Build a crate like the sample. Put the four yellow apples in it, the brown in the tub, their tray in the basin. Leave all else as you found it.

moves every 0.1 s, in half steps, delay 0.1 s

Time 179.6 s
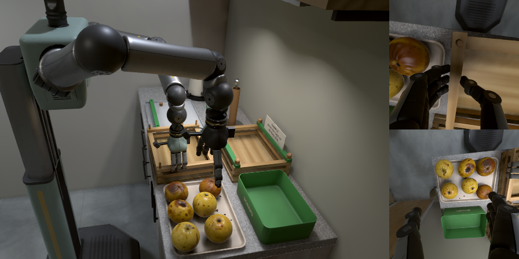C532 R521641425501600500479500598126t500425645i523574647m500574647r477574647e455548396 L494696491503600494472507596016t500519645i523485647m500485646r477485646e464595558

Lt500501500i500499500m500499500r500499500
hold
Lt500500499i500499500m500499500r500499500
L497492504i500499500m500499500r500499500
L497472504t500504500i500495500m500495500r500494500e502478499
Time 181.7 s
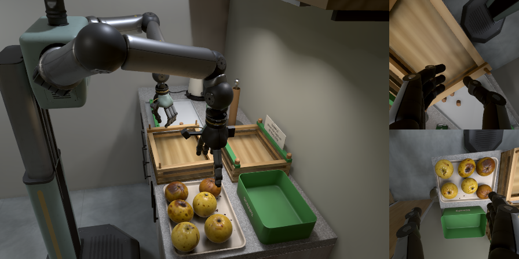C532 R521641425501600500479500598126t500425645i523574647m500574647r477574647e455548396 L474680556507600497410508544034t500527645i523475647m500475647r477475647e448583623

L469500601500462500500
L467508598501462502500
L468516595501464502500
L470532591500462500500
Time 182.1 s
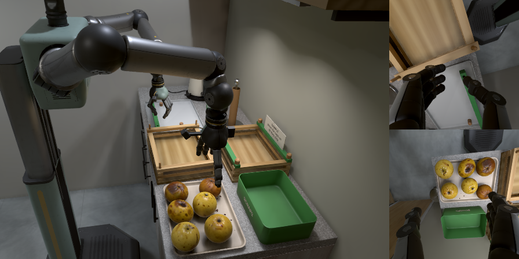C532 R521641425501600500479500598126t500425645i523574647m500574647r477574647e455548396 L468681575507600498402508520034t500527645i523475647m500475647r477475647e431584639

L473546583500462500500
L476556575500466500500
L479556565500472500500
L483554551502478499500
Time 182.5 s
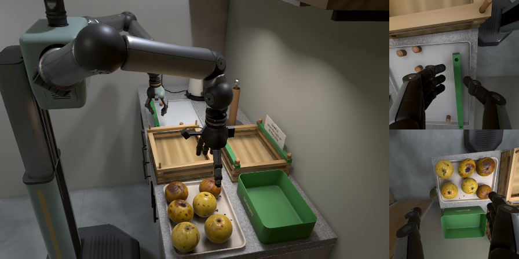C532 R521641425501600500479500598126t500425645i523574647m500574647r477574647e455548396 L462691596507600500401507489034t500527645i523475647m500475647r477475647e416589649

L487550540502486499500
L489534523500494500500
L493520513
L497508504
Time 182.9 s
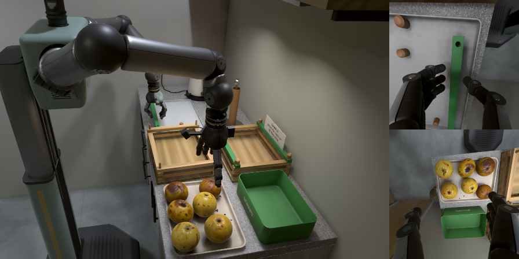C532 R521641425501600500479500598126t500425645i523574647m500574647r477574647e455548396 L459701605506600502403507477034t500527645i523475647m500475647r477475647e409594651

L498502501
hold
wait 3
L499498498
hold
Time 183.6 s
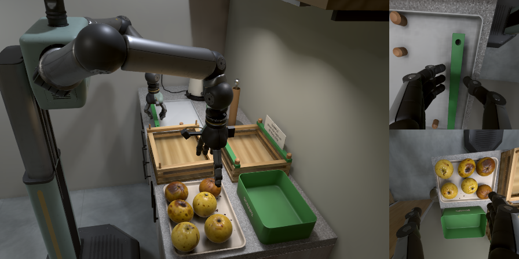C532 R521641425501600500479500598126t500425645i523574647m500574647r477574647e455548396 L459703606507600501403507478034t500527645i523475647m500475647r477475647e409594651

L499498498
hold
hold
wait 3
L496510500502498499500t500496500i500505500m500504500r500504500
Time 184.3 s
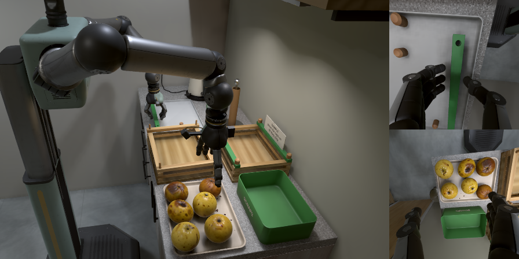C532 R521641425501600500479500598126t500425645i523574647m500574647r477574647e455548396 L459703606507600501403507478034t500527645i523475647m500475647r477475647e409594651

L494520501t500495500i500506500m500506500r500505500
L496520500t500495500r500505500
L497516499t500495500i500506500m500506500r500505500
L497510499t500495500i500506500m500506500r500505500
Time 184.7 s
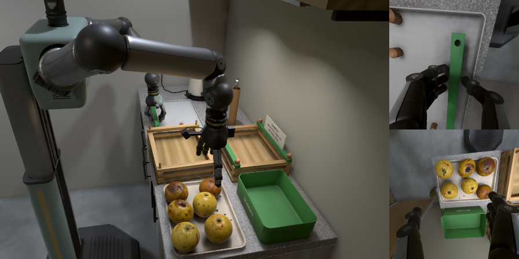C532 R521641425501600500479500598126t500425645i523574647m500574647r477574647e455548396 L459706606507600502403507477025t500523645i523480647m500480647r477479647e410596651

L496504502t500495500i500506500m500506500r500505500
Lt500498500i500506500m500506500r500505500
Lt500500499i500501500m500500499r500506500
L497500499t500490496i500506497m500506497r500505498
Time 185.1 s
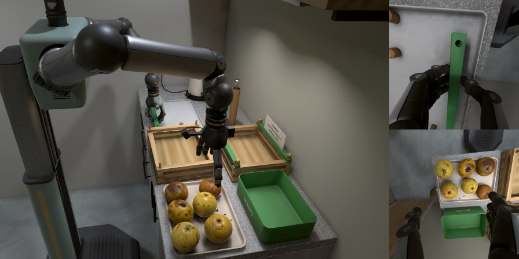C532 R521641425501600500479500598126t500425645i523574647m500574647r477574647e455548396 L458707606507600502403507477019t500521645i523484648m500484648r477484647e410597650

Lt500480491i500510495m500510495r500509496
Lt500472487i500514494m500514495r500512494
L498496501
L499478498
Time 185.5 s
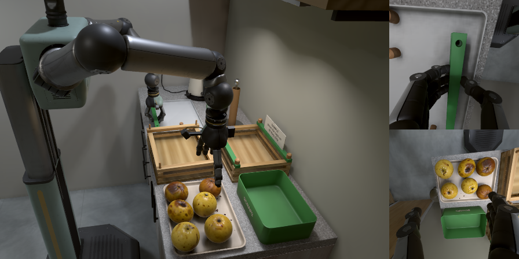C532 R521641425501600500479500598126t500425645i523574647m500574647r477574647e455548396 L458708606507600502403507477016t500519644i523485646m500485646r477485646e410597650

L499456494
L500430491t500475488m500514495r500513495e499470503
L498414487500504500500e499460503
L498432487502516499500
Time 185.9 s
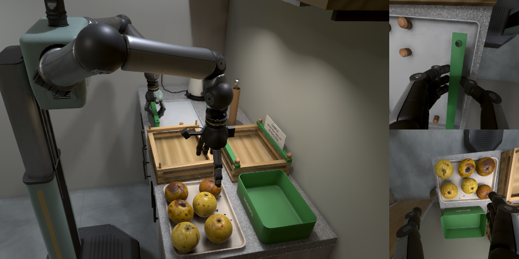C532 R521641425501600500479500598126t500425645i523574647m500574647r477574647e455548396 L459696604507600502403508477016t500519644i523485646m500485646r477485646e409593651

L499462489502530499500
L500478491500536500500
L500480491500538500500
L501480488501538502500
